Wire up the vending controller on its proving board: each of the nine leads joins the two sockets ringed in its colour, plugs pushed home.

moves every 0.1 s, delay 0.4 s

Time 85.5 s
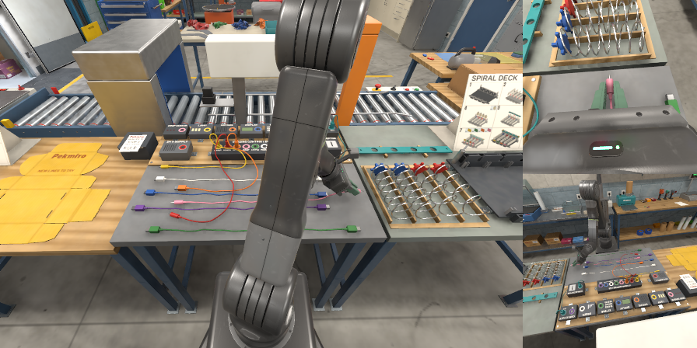C545 R575635370572570501501500400013e512515325 E500545

R451492510499500518500
R451495510499500519500
R451496510499500519500
R451496510499500519500
R451495510499501519500
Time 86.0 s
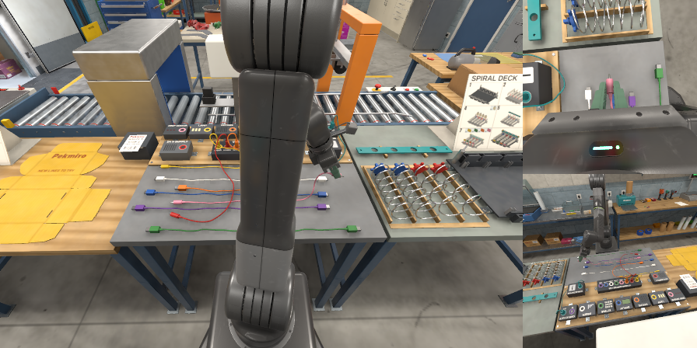C545 R553623375546589501501501400013e501510311 E500545

R451495510499501519500
R451495510499500518500
R452494511499500518500
R453494513499501519500
R456495519499501519500
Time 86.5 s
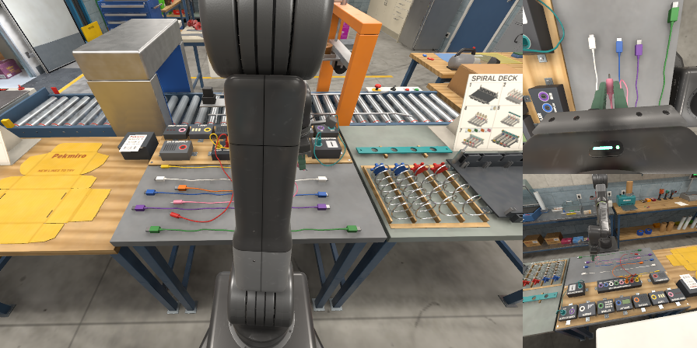C545 R526621381513599501501501400013e499509308 E500545

R461496526499501519500
R467496533499501519500
R474497538499500518500
R481498542499500518500
R487500544499501518500
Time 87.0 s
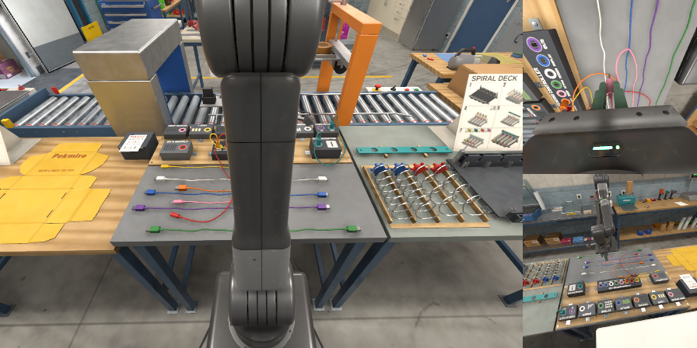C545 R500617390478598500501501400013e498511314 E500545

R490504544499501517500
R492508542499501515500
R494515535500501511500
R496521526500501507500
R498522515
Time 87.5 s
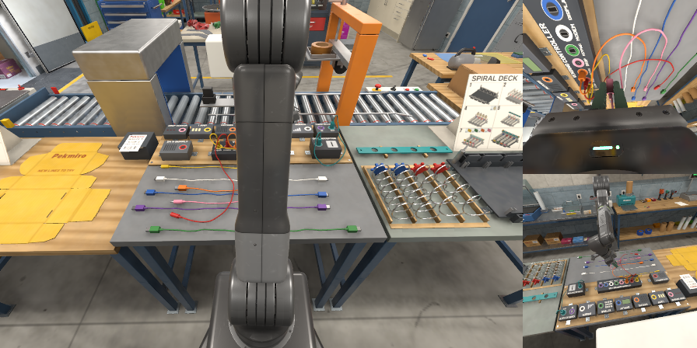C545 R488616413447585500501500400013e501520337 E500545

R500520507
R500514502
R500509500
hold
hold
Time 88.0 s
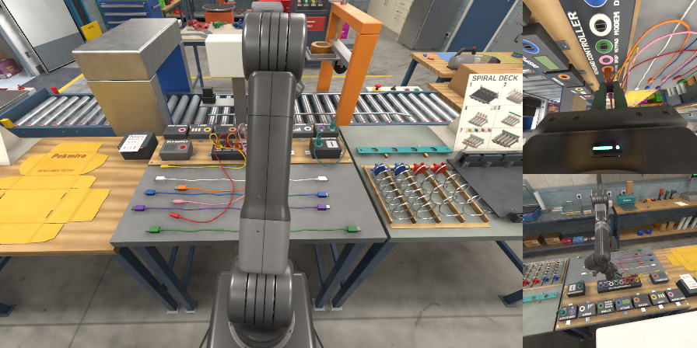C545 R485625428435576499501500400013e504530352 E500545

hold
hold
hold
hold
hold
